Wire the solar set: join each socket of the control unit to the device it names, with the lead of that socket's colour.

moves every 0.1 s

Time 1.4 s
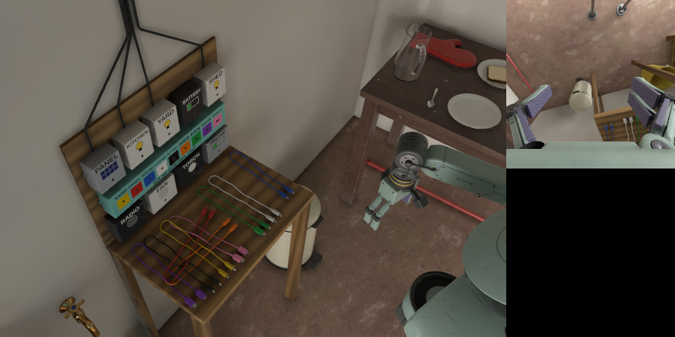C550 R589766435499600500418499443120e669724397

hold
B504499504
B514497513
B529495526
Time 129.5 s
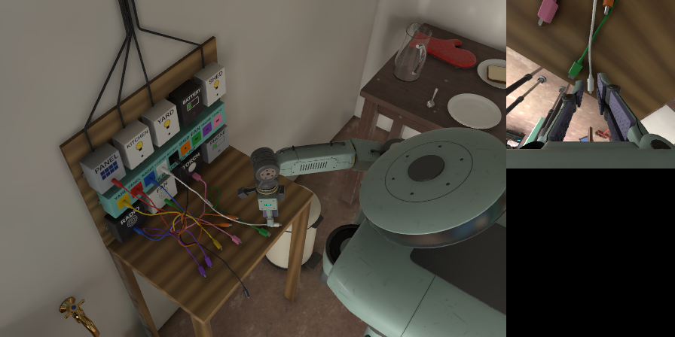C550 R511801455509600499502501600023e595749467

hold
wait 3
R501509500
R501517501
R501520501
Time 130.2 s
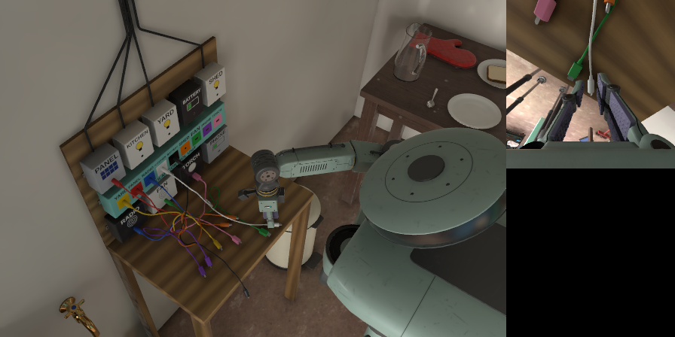C550 R511803455509600499502501600023e595751467

R501517501
R500511500
R500504500
hold
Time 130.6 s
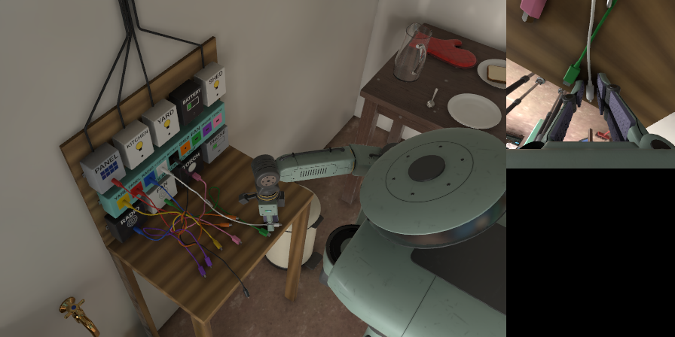C550 R511809456508600500502500600023e596753467

R500503500500500500478
Re499498500
hold
hold
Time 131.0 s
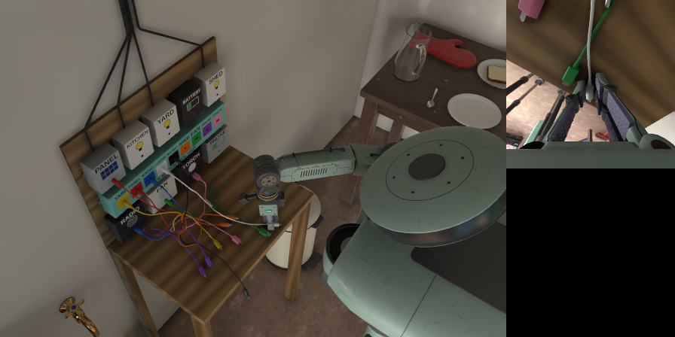C550 R511809456508600500503499600013e596752467

hold
hold
hold
hold
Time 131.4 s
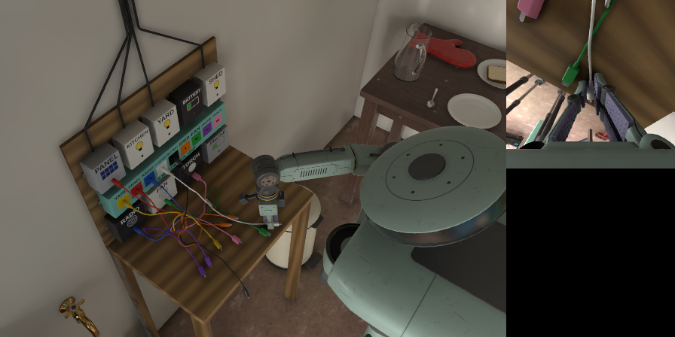C550 R511809456508600500503499600012e596752467

hold
hold
R500492498
R499480499
R495466503e493481501
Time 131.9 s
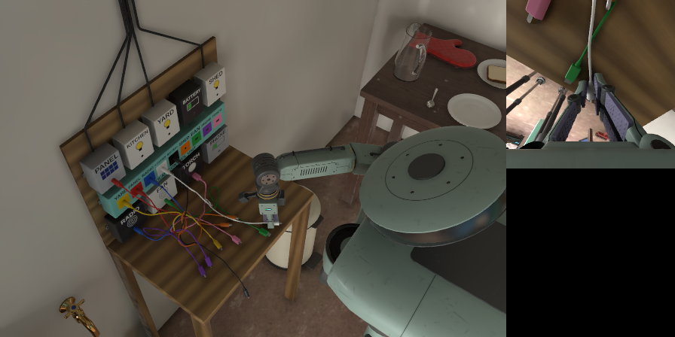C550 R511805456508600500502500600011e596751467

R489457508500501499500e487476504
R479452513500505499500e478470506
R471452515500512500500e470469507
R467458510500526500500e469467505
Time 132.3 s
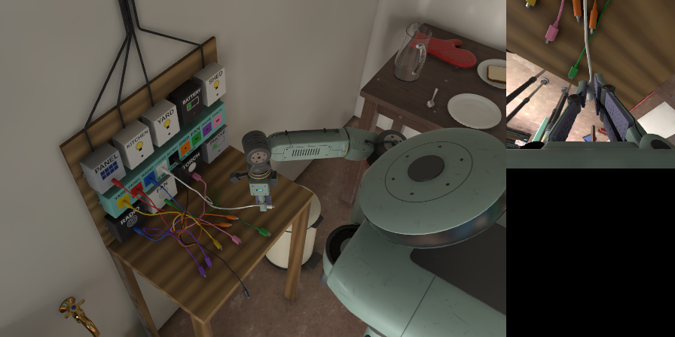C550 R504787460509600499510500600011e587740469

R466464504500539500500e469466502
R468472498500546501500e474468498
R470475496500548501500e478468495
R471477496500548501500
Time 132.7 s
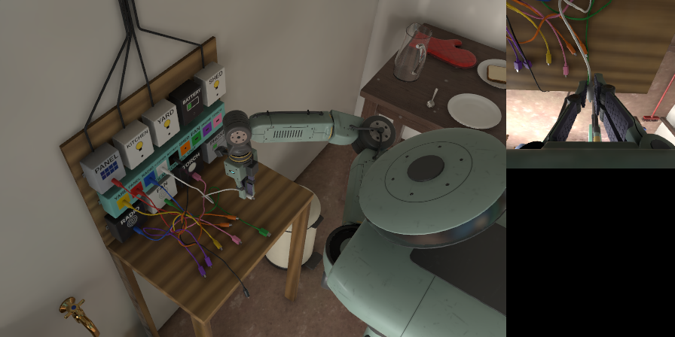C550 R491774460507600494565500576011e576726468

R471477496500548501500e478485499
R471477496500549500500e478487499
R471477496500548500500e477492500
R471477496501548500500e475497502
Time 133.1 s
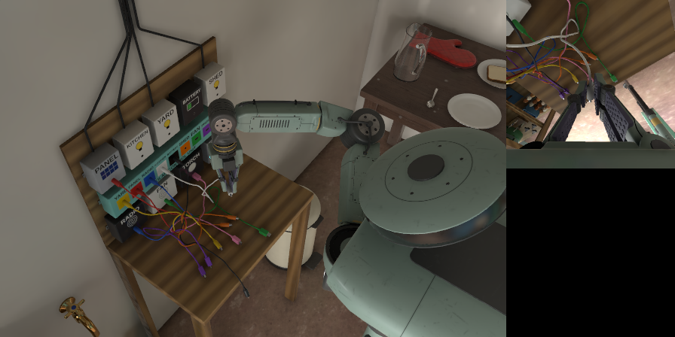C550 R479765459502600491598500519011e567720468

R470477495501549501500e475498502
R471477496500549500500e476495500
R471476496500549500500e474494498
R471476496500549500500e474491496
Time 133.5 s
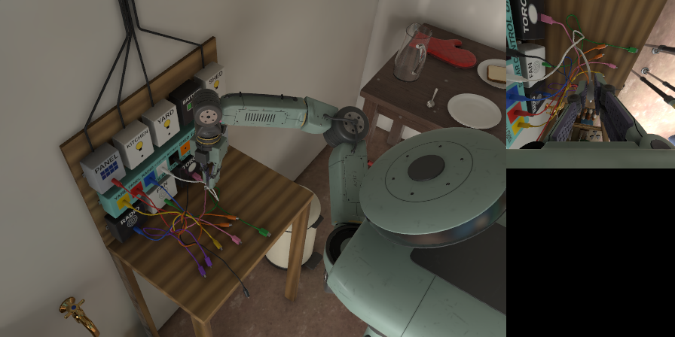C550 R467755457496600492588500453011e556718468

R471477496501549501500e473492496
R471477496500548501500e472491494
R471477496500549501500e470491492
R471477496500549500500e468492491
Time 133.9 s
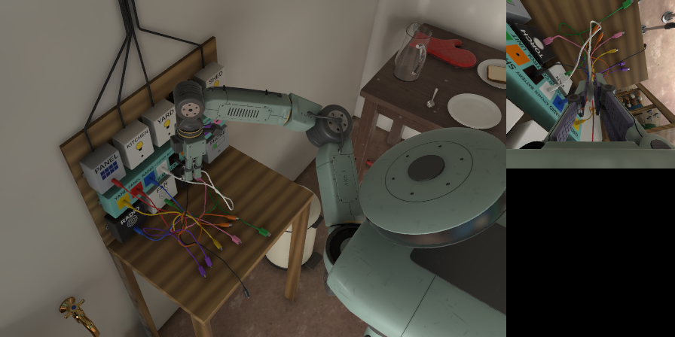C550 R455745455492600497538500408011e544714465

R471477496500549500500e468490488
R471477496500548500500e466491487
R472478496500547501500e467489484
R471486498500544501500e469491484
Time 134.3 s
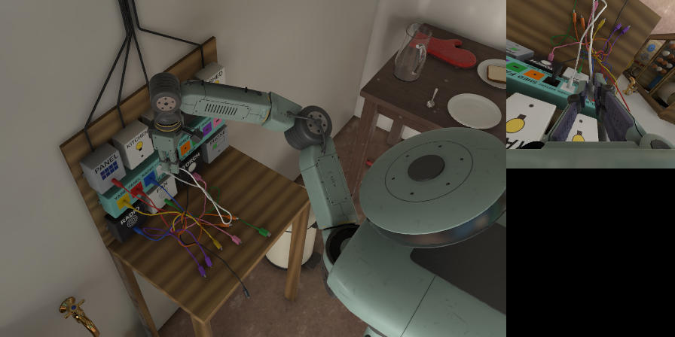C550 R443736453493600502472500404011e530711460

R472496502501537501500e469500488
R475505507500523500500e473508494
R482510510500509500500
R491508508
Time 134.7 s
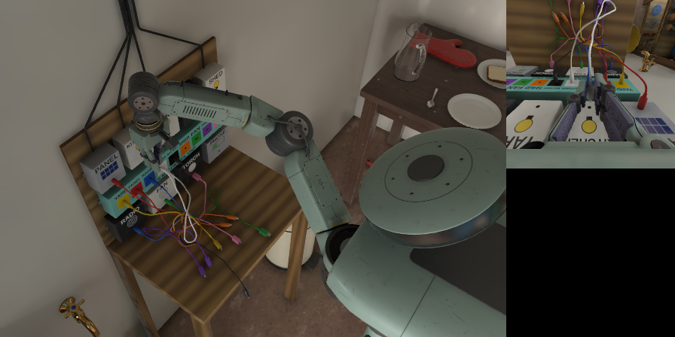C550 R434736455494600504441500420011e519712456

R497503503
hold
R500500500
hold
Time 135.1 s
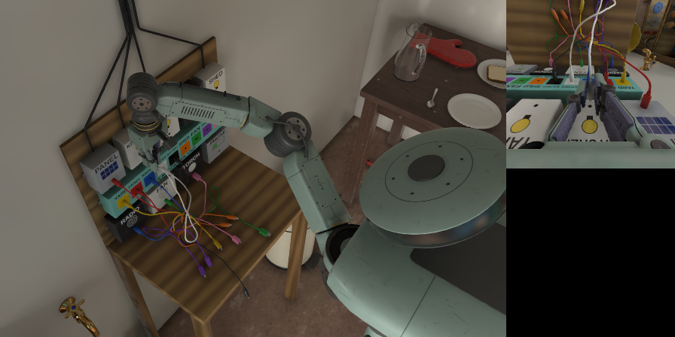C550 R433737456494600505440500420011e519712456

hold
hold
hold
hold
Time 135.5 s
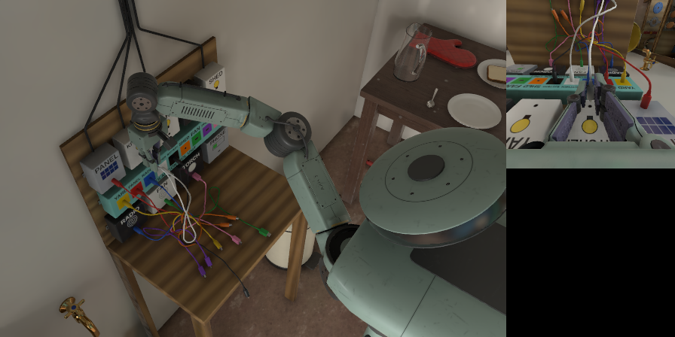C550 R433737456494600505440500420011e519712456

hold
hold
hold
hold
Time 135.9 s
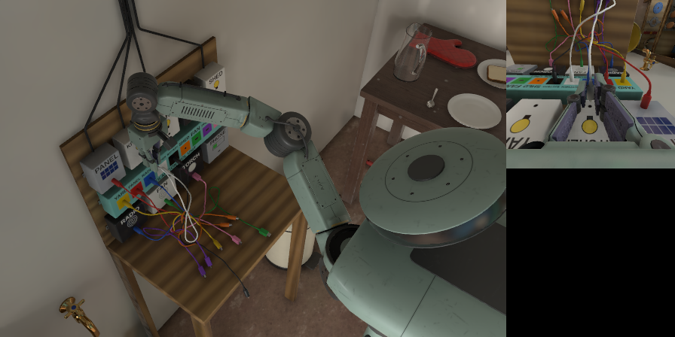C550 R433737456494600505440500420011e519712456

hold
hold
R498500502
R496499503
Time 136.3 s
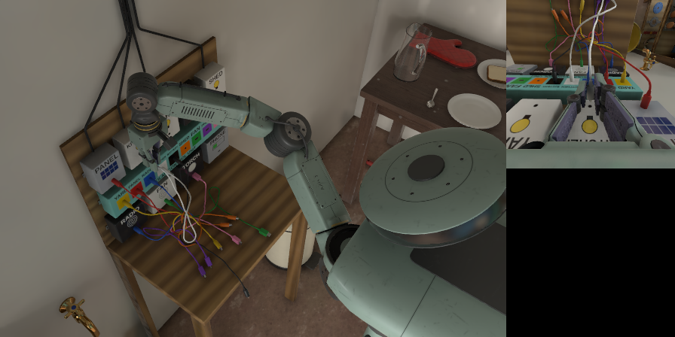C550 R432737457494600505440500420011e519713456

R496499504
R496500504
R496500503
R495500503
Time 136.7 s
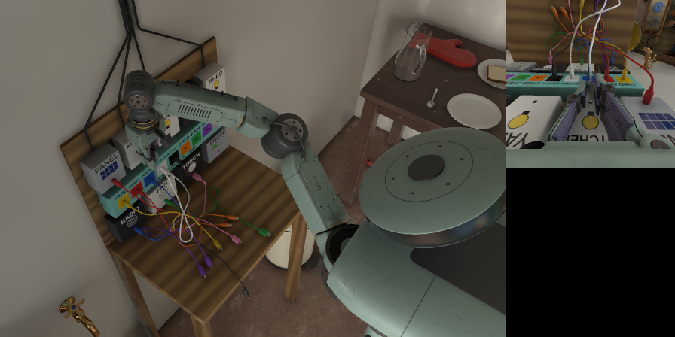C550 R431737458494600505440500420011e517713455

R496500503
R496500504
R495500505
R494500505
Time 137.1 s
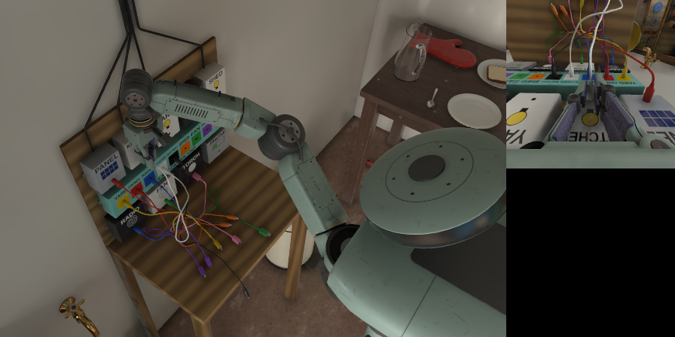C550 R430737459495600504440500420011e515713454

R493500505
R493500505
R495500504
hold
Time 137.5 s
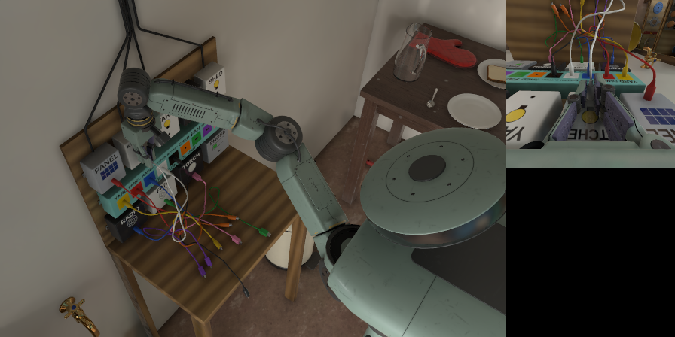C550 R429737459495600504441501420011e513714453

hold
hold
R497501502501500501511
R500499500500500500500
R503492497500498502500
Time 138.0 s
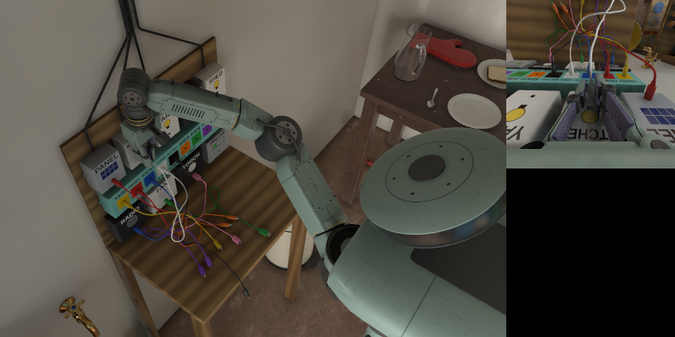C550 R428737460496600504441501420015e513714453

R508485491500494504500
R520494479499480501500e522497510
R529512468499466496500e523506515
R533525463499456492500e518514517
